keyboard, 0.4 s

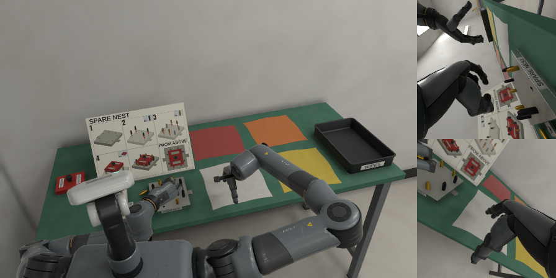R 39 857 888, 0 100 0, -19 0 98, 96, tips 17 -13 122, 29 106 123, 6 107 125, -18 107 121. L -205 850 915, -19 31 93, -94 20 -26, 11, tips 17 -27 108, 26 -66 109, 6 -44 75, -13 -40 67. Base. Camera 1778, -3 58 82, 100 6 0

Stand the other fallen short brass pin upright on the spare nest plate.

L> a23 r8 w8 k7 e11 j3
